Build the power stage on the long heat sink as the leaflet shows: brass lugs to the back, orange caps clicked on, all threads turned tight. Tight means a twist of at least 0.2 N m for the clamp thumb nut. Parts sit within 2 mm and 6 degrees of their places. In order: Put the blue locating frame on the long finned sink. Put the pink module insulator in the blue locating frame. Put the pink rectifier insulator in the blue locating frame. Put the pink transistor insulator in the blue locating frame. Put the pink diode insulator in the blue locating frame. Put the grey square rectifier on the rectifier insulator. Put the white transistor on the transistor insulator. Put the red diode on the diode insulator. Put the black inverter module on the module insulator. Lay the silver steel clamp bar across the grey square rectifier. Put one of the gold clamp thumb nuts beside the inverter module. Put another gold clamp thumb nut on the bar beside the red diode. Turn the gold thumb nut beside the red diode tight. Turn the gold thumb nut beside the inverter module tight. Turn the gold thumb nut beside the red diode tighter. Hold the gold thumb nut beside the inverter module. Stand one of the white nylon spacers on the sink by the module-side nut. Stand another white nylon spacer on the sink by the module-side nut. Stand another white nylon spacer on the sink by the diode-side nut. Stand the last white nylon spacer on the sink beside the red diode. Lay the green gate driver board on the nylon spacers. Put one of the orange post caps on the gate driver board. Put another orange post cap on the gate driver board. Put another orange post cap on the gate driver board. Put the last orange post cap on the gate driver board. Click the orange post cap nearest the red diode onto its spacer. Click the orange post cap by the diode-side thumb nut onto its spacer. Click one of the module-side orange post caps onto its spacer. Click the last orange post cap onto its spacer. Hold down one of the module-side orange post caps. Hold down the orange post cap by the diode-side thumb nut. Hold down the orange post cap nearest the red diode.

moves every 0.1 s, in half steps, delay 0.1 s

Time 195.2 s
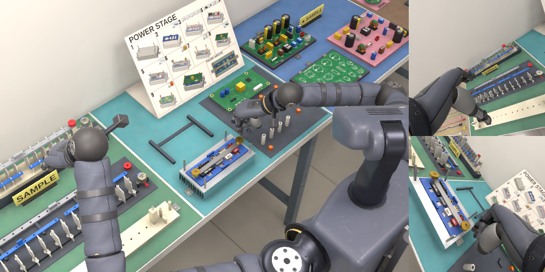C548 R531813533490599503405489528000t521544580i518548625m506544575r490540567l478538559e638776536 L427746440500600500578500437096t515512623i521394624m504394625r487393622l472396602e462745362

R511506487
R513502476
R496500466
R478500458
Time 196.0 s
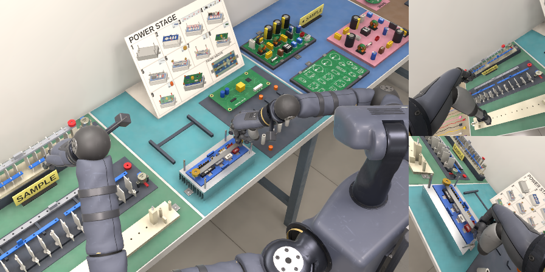C548 R525814522490599503405489528000t521544580i518545624m506544575r490540567l478538559e631780536 L427746438500600500578500437096t515512623i521394624m504394625r487393622l472396602e462745361

R505502538
R530500546 L508496508
R537498544i500502501
R536500537i500497499e543482500
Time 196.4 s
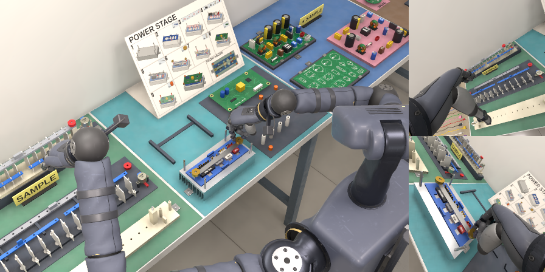C548 R528814530490599503405489528000t521544580i516555627m506544575r490540567l478538559e635778536 L427746439500600500578500437096t515512623i521394624m504394625r487393622l472396602e462745361

R529502511
R519500485i500496499
R498500466i500501500
R475498457i500501500
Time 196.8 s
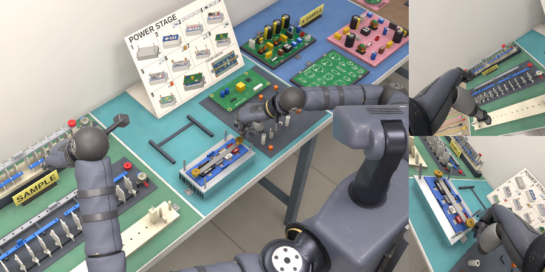C548 R533814530490599503405489529000t521544580i517547624m506544575r490540567l478538559e640777536 L428746440500600500578500437096t515512623i521394624m504394625r487393622l472396602e462745361

R464500451i500502501
R455498451i498509504 L495502495
R461498483i498513505 L492502494
R476500512i499506502
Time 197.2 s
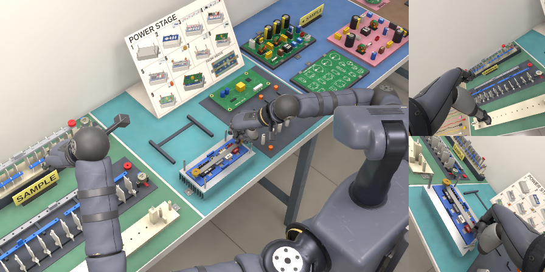C548 R526814522490599503405489528000t521544580i517546624m506544575r490540567l478538559e633779536 L427746439500600500578500437096t515512623i521394624m504394625r487393622l472396602e462745362

R506500535i500501500
R527500545i500497499 L507498504
R535498543i500499500 L504498501
R534500539i501493498
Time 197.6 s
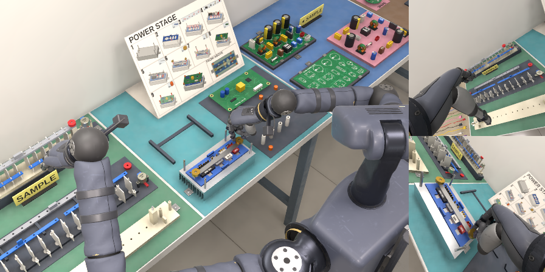C548 R528814530490599503405489528000t521544580i516555626m506544575r490540567l478538559e635778536 L427746439500600500578500437096t515512623i521394624m504394625r487393622l472396602e462745361

R524502521
hold
R500500500
Ri500501500
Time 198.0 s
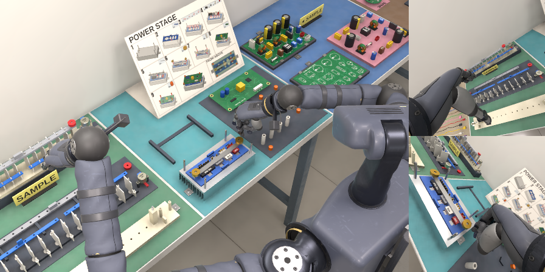C548 R531814533490599503405489529000t521544580i517547624m506544575r490540567l478538559e639777536 L427746439500600500578500437096t515512623i521394624m504394625r487393622l472396602e462745362

R500498500
R502488500i500501500
R502474500i500498500
R500456500e496476507
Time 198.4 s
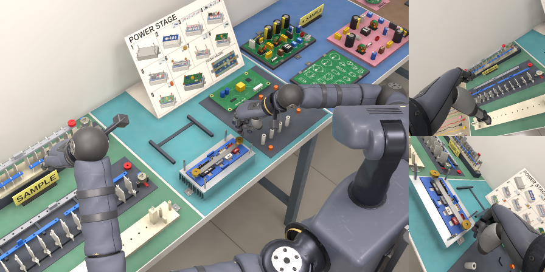C548 R531813533490599503405490529000t521544580i518548624m506544575r490540567l478538559e639777536 L427746440500600500578500437096t515512623i521394624m504394625r487393622l472396602e462745362

R498448500e496472509
R500464500i500501501
hold
hold
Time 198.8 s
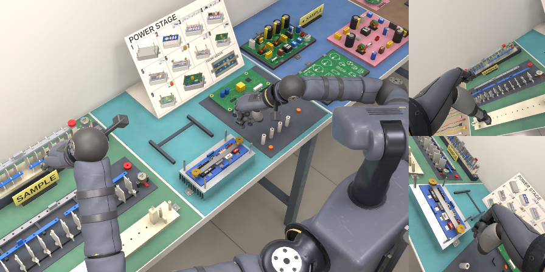C548 R531805533490599503405489528000t521544580i518547624m506544575r490540567l478538559e638772537 L427746439500600500578500437096t515512623i521394624m504394625r487393622l472396602e462745361

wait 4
R500500502
hold
hold
hold
Rt500500502i499505501
Rt499498517i499515504m499501511
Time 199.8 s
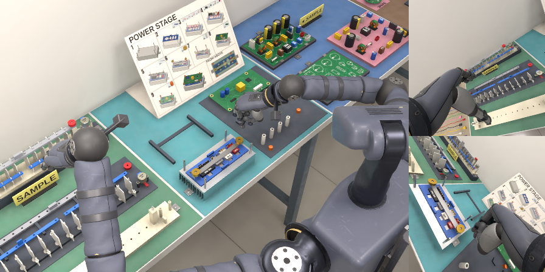C548 R531805533490599503405489529000t521544580i518547624m506544575r490540567l478538559e638772537 L427746439500600500578500437096t515512623i521394624m504394625r487393622l472396602e462745362

Rt497482538i500538505m499510532
Rt495454541i503546502m499539547l501501500
Rt495450526i503541497m501559537
Rt497463507i503525496m501551518
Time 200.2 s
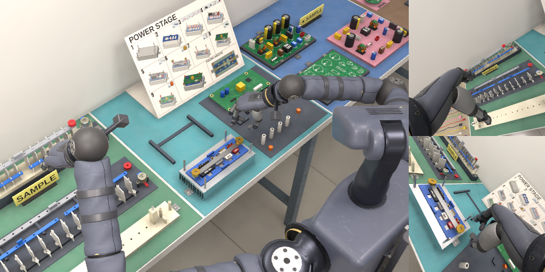C548 R531805533490599503405489529064t516506626i519592628m505577623r490540567l478539559e638772537 L427746439500600500578500437096t515512623i521394624m504394625r487393622l472396602e462745362

Rt499482497i504513496m501525503
Ri504507498m501510499
Rt500497499
hold
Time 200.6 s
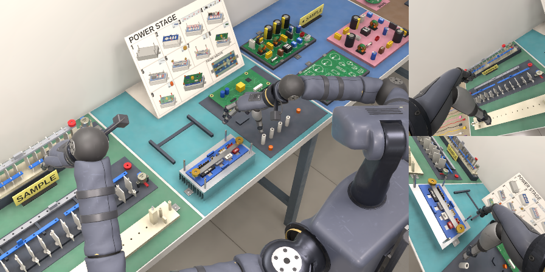C548 R531805533490599503405489529096t515489623i523606624m506605625r490540567l478539559e638772537 L427746439500600500578500437096t515512623i521394624m504394625r487393622l472396602e462745362

Rm500501500
hold
R500498498t500513501i500492501m500491500
R499494494500504498500t500516501i500488501m500488500
R495492487499512494500t500515501i500487501m500488500
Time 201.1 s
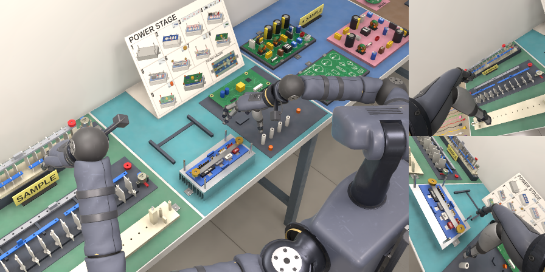C548 R531804533491600503405490530085t515499624i523598626m507599625r490540567l478539559e637772537 L427746439500600500578500437096t515512623i521394624m504394625r487393622l472396602e462745362

R491494480496522491500t500512500i500489500m500488500
R488500474496528491500t500514500i500489500m500488500
R488506476496530491500t500513500i500490500m500488500
R492508483496524491500t500512500i500489500m500488500
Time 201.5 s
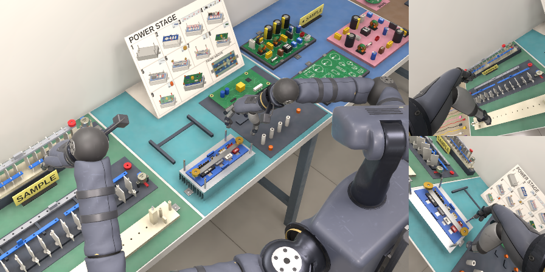C548 R529804528497600501412497547054t515515624i523584626m506584625r490540567l478539559e629773538 L427746439500600500578500437096t515512623i521394624m504394625r487393622l472396602e462745362

R496510493499514494500t500509500i500489500m500488500
R499508496t500507500i500488500m500488500
R501504498500500500500t500503499i500497499m500498499r500500499
Rt501517496i499491498m500492498r500500497l501500498
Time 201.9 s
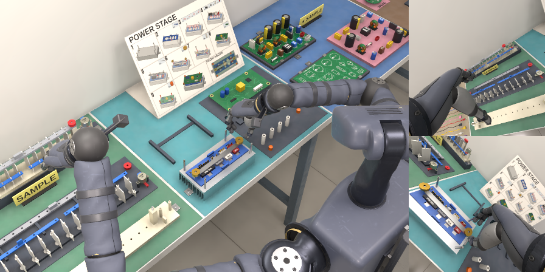C548 R529806527500600500415500552032t515524624i524571626m506571625r490540566l478539559e626774538 L427746439500600500578500437096t515512623i521394624m504394625r487393622l472396602e462745362

R500500500t500502500i500497500m500498500r500500499l501500500
Rt501512497i499491499m500492498r500500498l501500499
Rt499494502i501502501m500502501r500500501l500500501
R500508500t499494501i501502500m500501501r500500501l500500501
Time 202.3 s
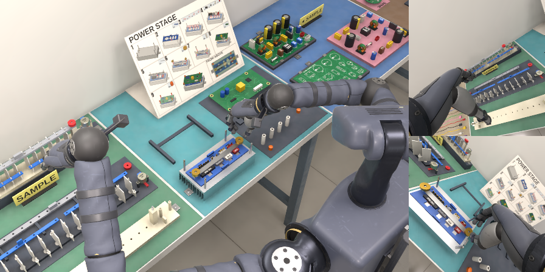C548 R529806527500600500415500552017t516533622i523565625m506566624r490540565l479539558e626774538 L427746439500600500578500437096t515512623i521394624m504394625r487393622l472396602e462745362

R500526500i501504501
R500536500
R500534500
R500526500
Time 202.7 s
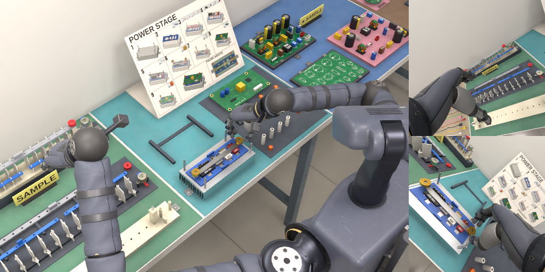C548 R529812527500600500415500552028t515526624i524569626m507568625r490540566l479539559e627776537 L427746439500600500578500437096t515512623i521394624m504394625r487393622l472396602e462745362

R502520500
R502512500
hold
hold
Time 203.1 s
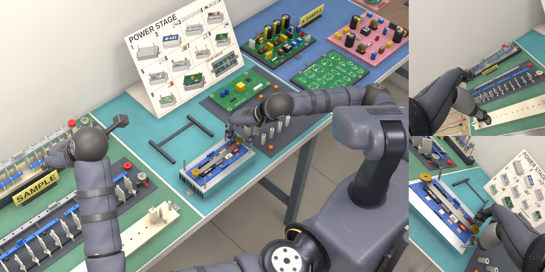C548 R529815527500600500415500552028t515525624i524569626m507568625r490540566l479539559e627778537 L427746439500600500578500437096t515512623i521394624m504394625r487393622l472396602e462745362

hold
Rt500504500i500494500m500495500
hold
Rt500504500i500494500m500495500
Rt500504501i500498500m500495500
R500500498t501500500i499497499m500499499
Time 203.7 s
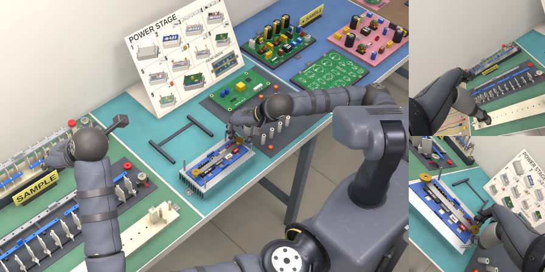C548 R529815527500600500415500552020t515529624i524564626m507564626r490540566l479539559e627778536 L427746439500600500578500437096t515512623i521394624m504394625r487393622l472396602e462745362

Rt502513496i499492497m499494497r500500499l500500499
Rt503525490i498485495m499488494r500500497l500500497
Rt504533485i497482493m499484492l501500497
R500498498500522500500t504532486m500485493r500500497
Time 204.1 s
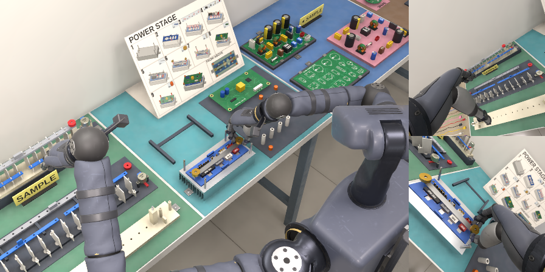C548 R529815527500600500415500552016t515531624i524563625m506562624r490540564l478539557e627778536 L427746440500600500578500437096t515512623i521394624m504394625r487393622l472396602e462745362

R500498498500564498500i497481493r500500497l501501498e450508496
R498498499500596498500l501501498
R498498499500608500500t507531486m498484493r500500497l500500498
R500498498502586500500t509532486i496483494r500500497l500500498
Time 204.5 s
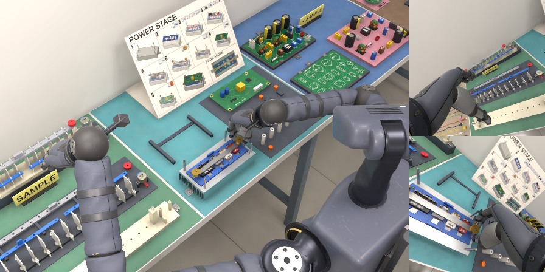C548 R528815527500600499449501586015t510532623i525561625m508563625r490540561l479540555e613782534 L427746440500600500578500437096t515512623i521394624m504394625r487393622l472396602e462745361

R500498498502544500500
R502498500t511532486r500501498l500501498
hold
hold
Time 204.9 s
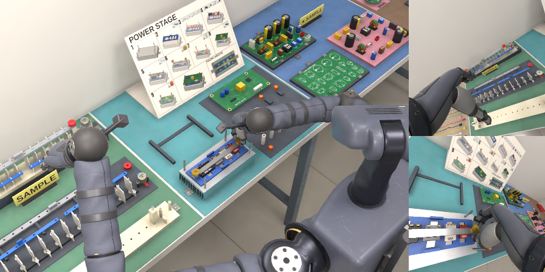C548 R528815527500600500476500597015t511532624i524562626m506562625r490540558l479541552e608783532 L427746440500600500578500437096t515512623i521394624m504394625r487393622l472396602e462745361

Rt505517495i498491497m500492497
Rt499500500i500499500m500501500r500499501l500500501
Rt499499500i500501500m500502500
Rt499498500i500503500m500503500
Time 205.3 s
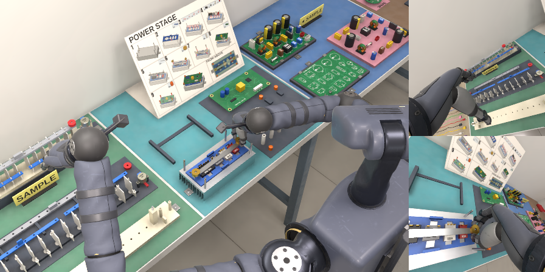C548 R528815527500600500476500597019t511530624i525563626m506564625r490540559l478541553e608783532 L427746439500600500578500437096t515512623i521394624m504394625r487393622l472396602e462745361

Rt500497500i500503500m500503500
Rt501495500i500505500m500505500r500500502l500499501
Rt503496500i499504499m500503500l501498503
Rt503498500r500501504
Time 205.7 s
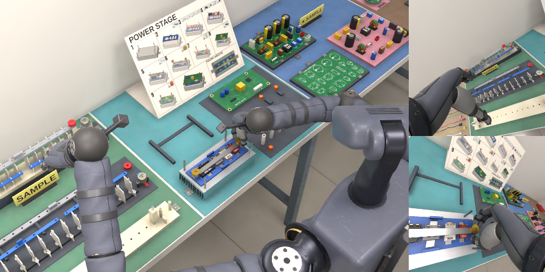C548 R529815527500600500476500597028t512525624i524568626m506569625r490540560l478540554e608783532 L427746439500600500578500437096t515512623i521394624m504394625r487393622l472396602e462745361

Rr500501504l501499503
Rt502500500m501500500
R500500500500476500500r500500502l500500502e521488509
R500500500500434500500i500499500r500500502l500500502
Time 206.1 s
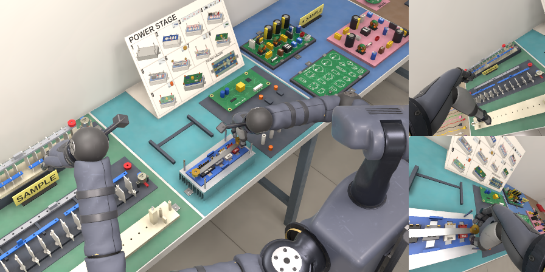C548 R528815527500600500470500595029t515525624i524569625m506569625r490540564l479539557e609782533 L427746439500600500578500437096t515512623i521394624m504394625r487393622l472396602e462745361

R502500501498404500500
R504500501498394500500
R502498501500416502500l500500501
R500498500500458502500
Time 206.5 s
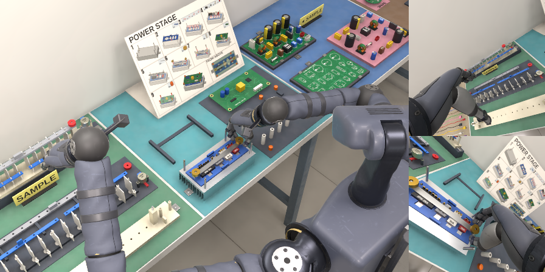C548 R529815527501600500417500556028t515525624i524568625m507569625r490540566l479539559e626778536 L428745440500600500578500437096t515512623i521394624m504394625r487393622l472396602e462745362

hold
hold
hold
Rt500504500i500497500m500495500
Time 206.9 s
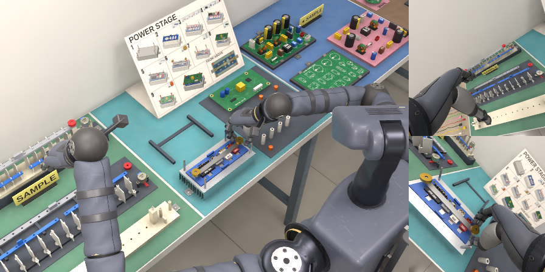C548 R529815527500600500415500552028t515525624i524568625m507569625r490540566l479539559e627778536 L427746439500600500578500437096t515512623i521394624m504394625r487393622l472396602e462745361

hold
Ri500497500m500495500
Rt500503500i500497500m500495500
Rt500498501i500497501m499500500
Rt500498500i500497500
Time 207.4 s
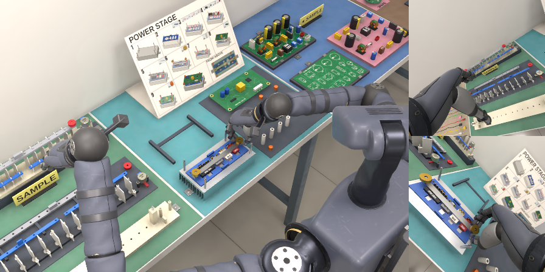C548 R529815527500600500415500552021t515528624i524564625m507564626r490540566l479539559e627778536 L427746439500600500578500437096t515512623i521394624m504394625r487393622l472396602e462745361

Rt500501500i500501500m500498499
Rt501514496i499495498m500492497r500500499l500501499
Rt502525492i498489496m500487495r500500497l501500497
Rt503528490i498487496m499485494
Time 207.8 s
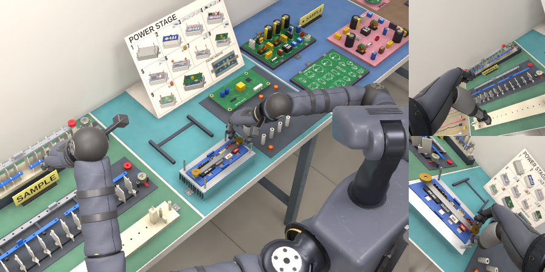C548 R529815527500600500415500552018t515530624i523563625m506563625r490540564l479539558e627778536 L427746439500600500578500437096t515512623i521394624m504394625r487393622l472396602e462745361

R500498500500510500500r500500497l501501497e494494501
R500498500500530500500r500500497l501500497
R500500500500546500500t502523492i499489497m500487495l500500498
R500500500500554500500m500487494r500500497l500500498
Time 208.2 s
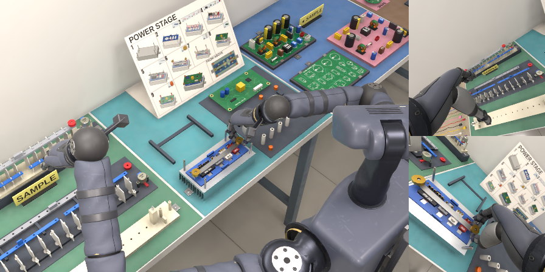C548 R528815527500600500426500567016t515531624i523561625m506563626r491540561l479539555e623779536 L427746439500600500578500437096t515512623i521394624m504394625r487393622l472396602e462745361

R502500501500542500500t503526490i498489496m500485493l500500498
R502500501500520500500t505529488i498489496m499483492r499501497l500501498
Rt506532486i497487495m498481491l500501498
hold
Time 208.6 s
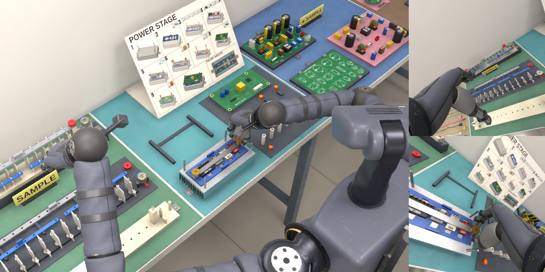C548 R528815527500600500440500580016t514531624i524561625m506563626r490541558l479540552e619780535 L427746439500600500578500437096t515512623i521394624m504394625r487393622l472396602e462745361

Rr500501499l500501499
R502500501500506498500r500501499
R505500503500518498500
R505500503500526500500
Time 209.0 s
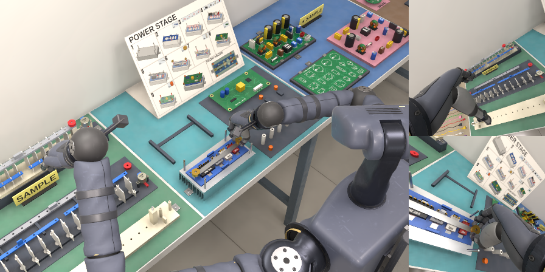C548 R528815527500600499443500582015t516532624i523561625m503563625r490542557l478541551e618780535 L427746439500600500578500437096t515512623i521394624m504394625r487393622l472396602e462745361

R502500501502528500500t502530486i499486494r500501499l500501499
R502500501501528498500
R504500501500526498500e474500496
R504498501500524500500
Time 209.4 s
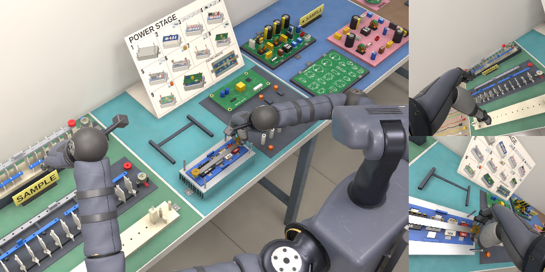C548 R528815527500600500460500592015t516532624i524560624m503563625r490543556l478542551e613782534 L427746439500600500578500437096t515512623i521394624m504394625r487393622l472396602e462745361

R502498501500522500500
R500498502500516500500t500523491i497489496m503486493
hold
Rt502526489i496487495m502484492
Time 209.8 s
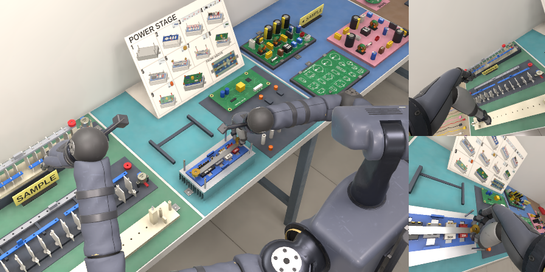C548 R529815527500600500473500596014t515532623i525561625m505562625r490543556l478542550e609782533 L427746439500600500578500437096t515512623i521394624m504394625r487393622l472396602e462745362

Rt502529488
Rt502531486i496486494m499483491
hold
Rt501524491i498489496m499487494
Rt500508498i499496499m500495498
Rt500499500i500501500m501501500
Rt500498500i500502500m501502500
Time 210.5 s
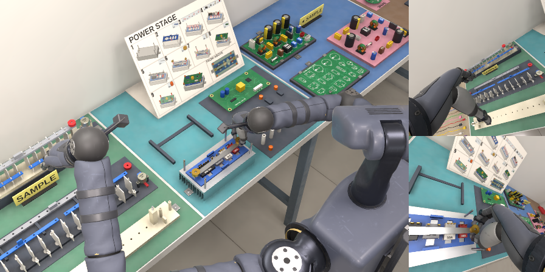C548 R529815527500600500473500596017t515530624i525563625m506563625r490543556l478542550e609782533 L427746439500600500578500437096t515512623i521394624m504394625r487393622l472396602e462745362

Rt500497500i500503500m501503500
Rt500497500i500504500m500504500
Rt500496500i499505500m500505499r500500503l500498504
Rt500497500i499503500r500499504l500499503
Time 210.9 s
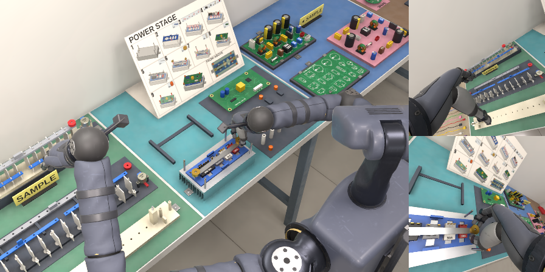C548 R528815527500600500473500596024t515527624i525566625m506567625r490543556l478542551e609782533 L427746439500600500578500437096t515512623i521394624m504394625r487393622l472396602e462745361

R500502500500494500500m500501500r500498507l501498506
R500502500500458500500i500500501r500499504l500499502
R502500500500420500500r500500504l501498503
R504500501500402500500r500500502l501499503e589472520
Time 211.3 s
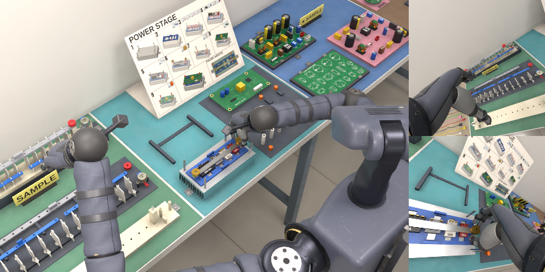C548 R528815527501600500447500585029t515525624i524569626m506569625r490541563l478539556e616781535 L427746439500600500578500437096t515512623i521394624m504394625r487393622l472396602e462745361

R504498501498404500500r500500502
R502498500499438502500r500500502
R498498500500476502500l500500501
Rr500499501
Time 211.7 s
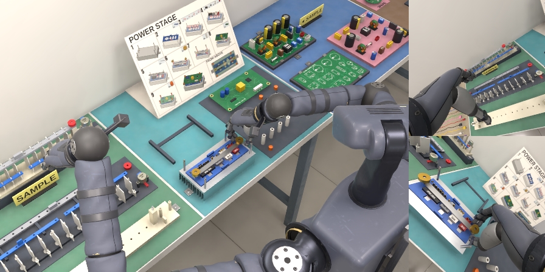C548 R529815527500600500415500553029t515525624i524568626m506569625r490541565l479539559e627777537 L427746440500600500578500437096t515512623i521394624m504394625r487393622l472396602e462745361

Rr500499501
Rt500503501i500495500m500496500
Ri500494500m500495500
Rt500504500i500493499m500495500
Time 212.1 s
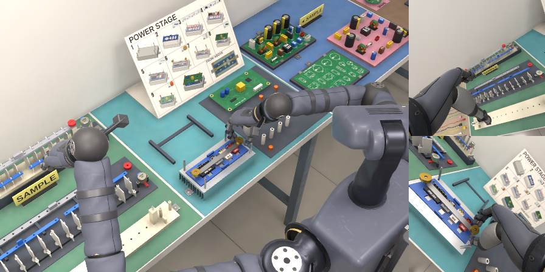C548 R529815527500600500415500552025t515526624i524566626m506567625r490540566l479539559e627777537 L427746439500600500578500437096t515512623i521394624m504394625r487393622l472396602e462745361

Rt500506500i500493500m500495500
Ri500499500m500501500
Rt500506499i499496499m500497499
R501500498t502519494i498490496m499491496r500500498l500501498
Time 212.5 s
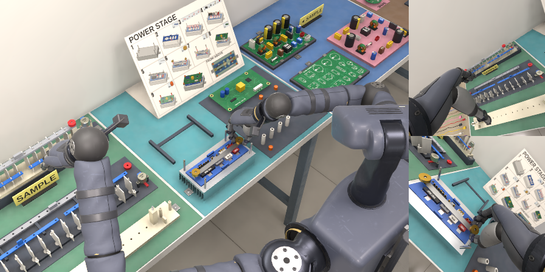C548 R529815527500600500415500552020t515529625i524564626m506565626r490540566l479539559e627777537 L427746439500600500578500437096t515512623i521394624m504394625r487393622l472396602e462745361

Rt503529488i497483494m499484493r500500497l501500497
R500500500500502500500t502523491i498486495m499488495l501501497
R500498500500520500500t502524491i498485495m500487495r500500497l501501497
R500498500500540500500r500500497
